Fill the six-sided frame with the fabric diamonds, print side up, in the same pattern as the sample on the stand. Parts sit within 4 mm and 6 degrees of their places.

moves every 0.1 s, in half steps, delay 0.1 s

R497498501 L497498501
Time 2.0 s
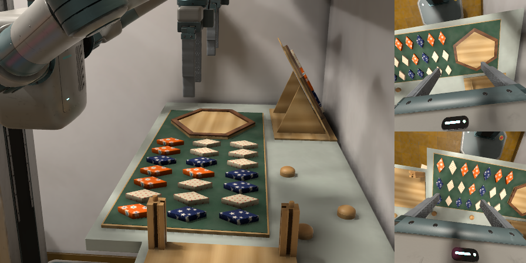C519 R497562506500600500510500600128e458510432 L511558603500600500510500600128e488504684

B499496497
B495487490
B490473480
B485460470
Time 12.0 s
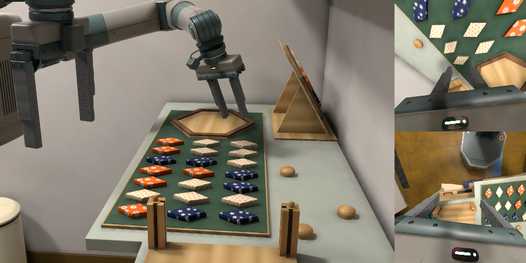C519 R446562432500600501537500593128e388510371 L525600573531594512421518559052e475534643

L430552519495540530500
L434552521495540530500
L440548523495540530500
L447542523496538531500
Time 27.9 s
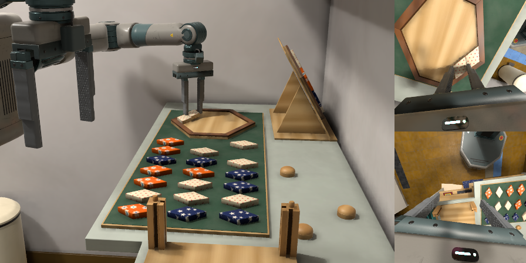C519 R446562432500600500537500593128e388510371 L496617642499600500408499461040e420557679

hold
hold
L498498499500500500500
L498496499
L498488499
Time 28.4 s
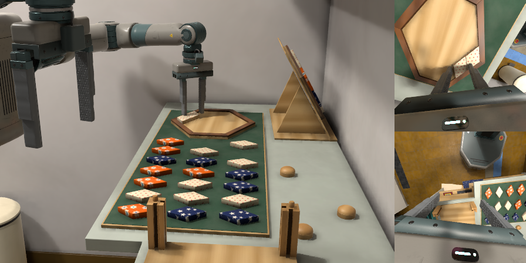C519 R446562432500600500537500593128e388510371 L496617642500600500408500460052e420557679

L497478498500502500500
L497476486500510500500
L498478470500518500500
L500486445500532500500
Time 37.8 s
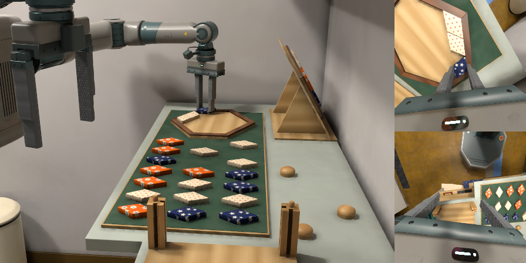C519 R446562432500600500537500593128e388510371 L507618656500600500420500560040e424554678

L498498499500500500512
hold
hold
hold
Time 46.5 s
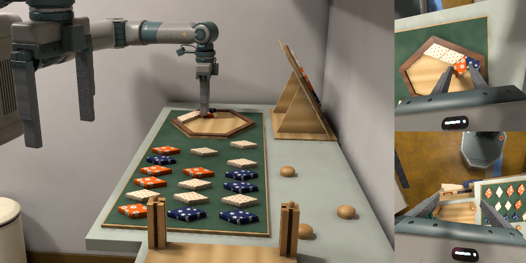C519 R446562432500600500537500593128e388510371 L506617645500600500512500599052e427554677

L496488499
L497478498
L503476488500496500500
L509478472500492500500
L517484449500488500500
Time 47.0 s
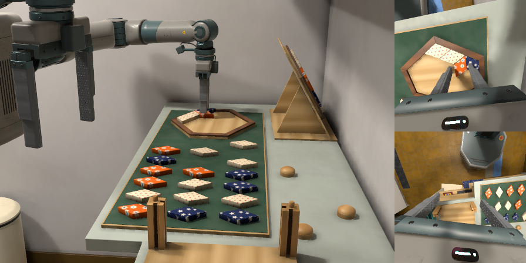C519 R446562432500600500537500593128e388510371 L506615645500600500512500599052e427553677

L526490428500486500500
L533494407500484500500
L538496391500482500500
L542496382498482499500
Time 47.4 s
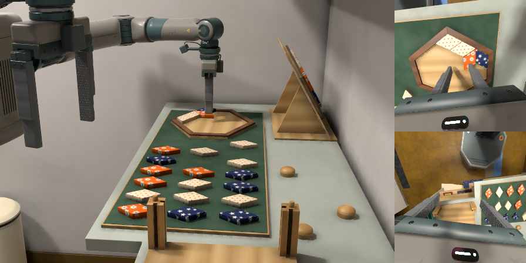C519 R446562432500600500537500593128e388510371 L510613635499600500504500600052e435550674

L543496380499482497500
L543496380499482497500
L543496380498482499500e589466437
L543498380500482500500e593462427
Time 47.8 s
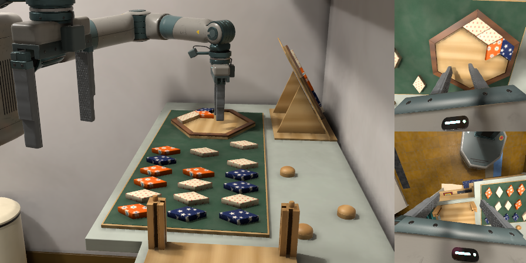C519 R446562432500600500537500593128e388510371 L517613617500600500494500600052e450545666

L543498380500484500500
L542500382500484500500
L541502383498482499500
L537504393498482499500
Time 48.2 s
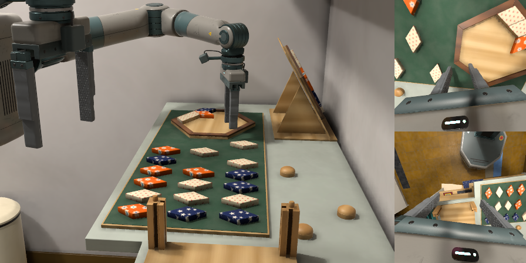C519 R446562432500600500537500593128e388510371 L526613595499600501483499599052e466540654

L534502405499482497500
L525504430498486499500
L516500451498488499500
L508500474
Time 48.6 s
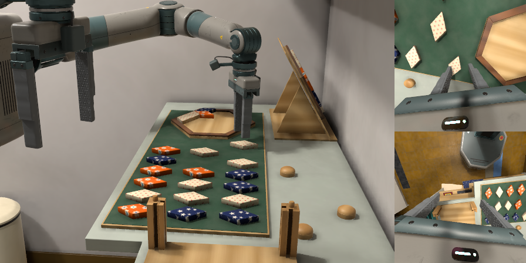C519 R446562432500600500537500593128e388510371 L532614580499600501474499596052e477537642

hold
hold
hold
hold
hold
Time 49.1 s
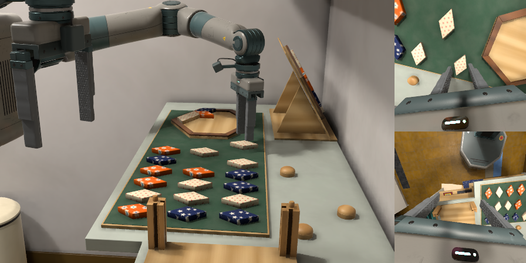C519 R446562432500600500537500593128e388510371 L534615575500600500470500595052e478537639

hold
L498498503
hold
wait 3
L497508501
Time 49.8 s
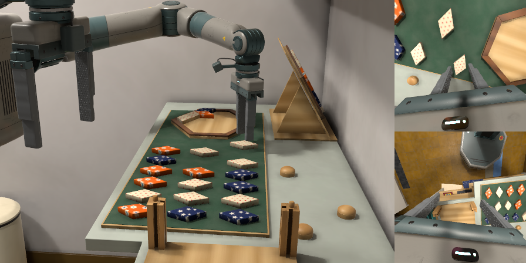C519 R446562432500600500537500593128e388510371 L534615576500600500470500595052e478538640

L496520499500502500500
L494530501
L497528501
L497520501
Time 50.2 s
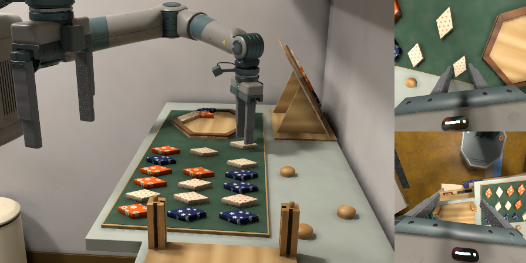C519 R446562432500600501537500593128e388510371 L533618576500600500471500596052e478539640

L498512499
hold
hold
hold
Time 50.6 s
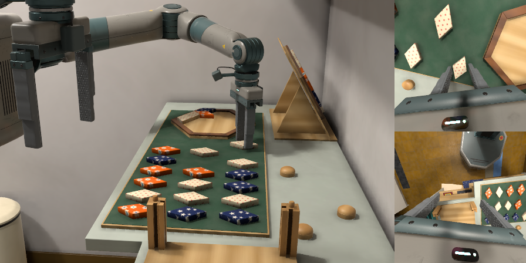C519 R446562432500600500537500593128e388510371 L533621576500600500471500596052e478540640

L497496501501500498460
L497496501501500498460
L497496501500500500460
L498498499500500500490
L498490499500500500490
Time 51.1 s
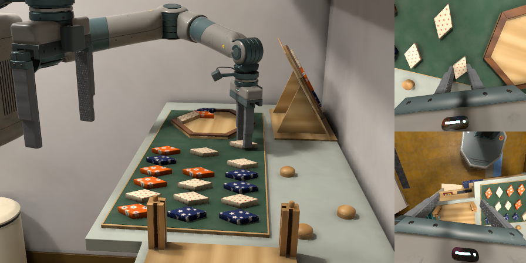C519 R446562432500600500537500593128e388510371 L533621576500600500471500596040e478540640

L498476499500500500490
L496462502500496500500e497482501
L492454509500488500500e495480504
L485456516500476500500e486480515
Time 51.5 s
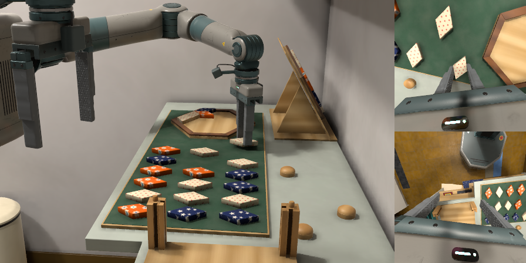C519 R446562432500600500537500593128e388510371 L533618576500600500470500596040e478539640

L476464525500464500500
L468478534500456500500
L462486540500454500500
L459492545500454500500
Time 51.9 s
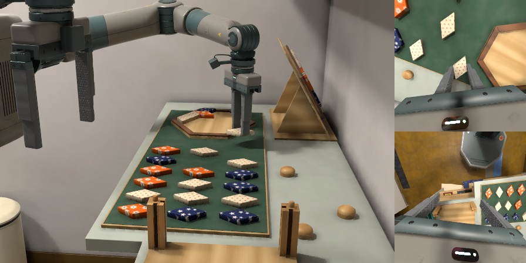C519 R446563432500600501537500593128e388510371 L531612579500600500457500590040e475536644

L456496548500454500500
L455498550502452501500
L456498548500452500500
L456496548500452500500
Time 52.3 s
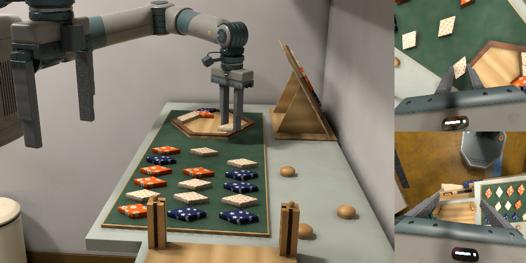C519 R446562432500600501537500593128e388510371 L523611587501600500432500573040e467538652

L456496548500452500500
L455498550501452503500
L456498548501454503500
L456498548499454502500
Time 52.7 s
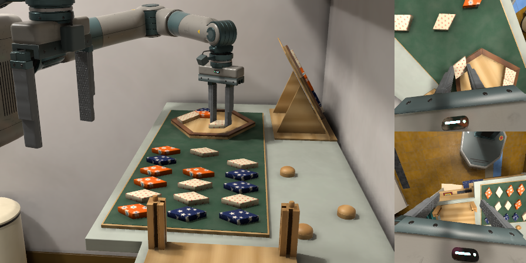C519 R446562432500600501537500593128e388510371 L516611595501600500414501551040e459541659

L456498548500454500500
L456498548500452500500
L456498548502452501500
L456498548502452501500
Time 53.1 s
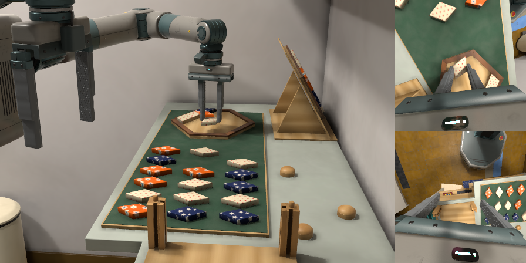C519 R446562432500600501537500593128e388510371 L509611603500600500403500526040e451545666

L456500548500454500500
L455500550500454500500
L456502548500454500500
L459504545502452501500
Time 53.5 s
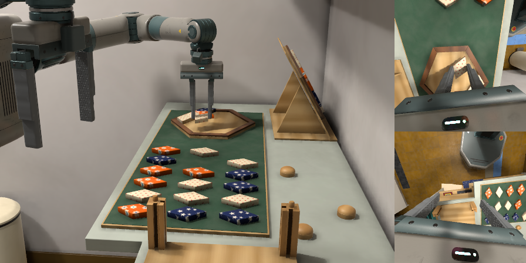C519 R446562432500600501537500593128e388510371 L502612612500600500400500498040e441549671

L462506540502452501500
L469504532502456501500
L477502523500464500500
L486500515500476500500
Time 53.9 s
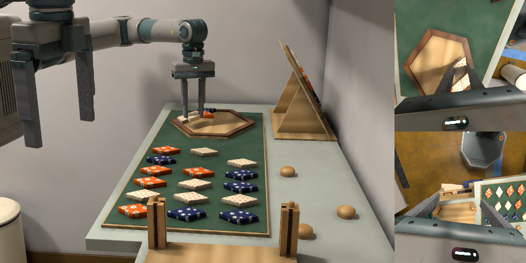C519 R446562432500600501537500593128e388510371 L496613619500600500404500471040e432552675

hold
hold
hold
hold
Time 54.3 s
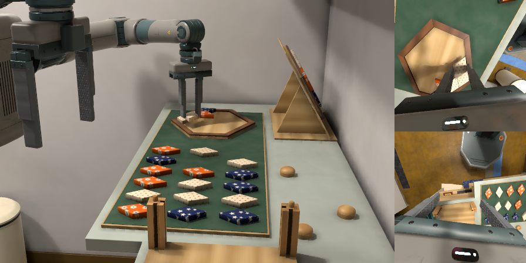C519 R446562432500600500537500593128e388510371 L494613621500600500408500461040e430553676

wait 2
L497506501
L494514501
L494518501
L496514499
L496510499
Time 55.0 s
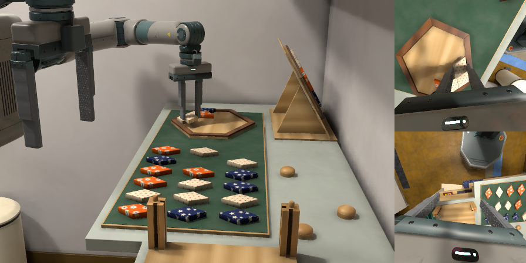C519 R446562432500600500537500593128e388510371 L494615621499600500408500461040e429553676

L494506501
hold
hold
L497500501
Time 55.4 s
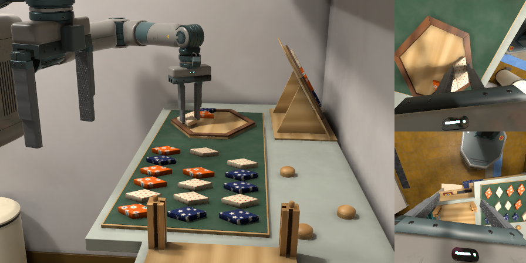C519 R446562432500600500537500593128e388510371 L493617621500600500408500461040e429553676

hold
L498500499
L498500499501500498512
hold
